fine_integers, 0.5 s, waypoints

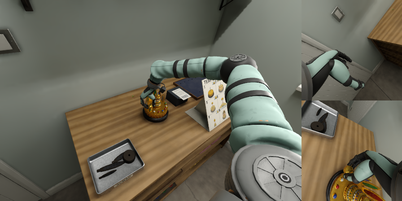R 519 -360 142, -21 -27 -94, 58 74 -34, 20, tips 13 22 104, 20 55 105, 5 54 105. L 436 325 339, 0 0 -100, -99 17 0, 46, tips 13 1 104, 13 -80 105, 5 -37 62. Base. Head -35 35. Camera 113 -51 595, 61 -47 -63, -57 -82 5
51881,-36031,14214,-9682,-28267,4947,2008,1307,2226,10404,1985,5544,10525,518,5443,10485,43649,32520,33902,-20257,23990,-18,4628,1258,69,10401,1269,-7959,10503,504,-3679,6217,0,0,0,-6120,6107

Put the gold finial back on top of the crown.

53799,-39520,18839,3568,-31124,5492,544,1476,4416,9650,1797,4287,10127,484,4393,10073,43665,32513,33893,-20265,23998,-21,4662,1252,77,10398,1264,-7971,10501,506,-3688,6193,0,13,-2,-6116,6107
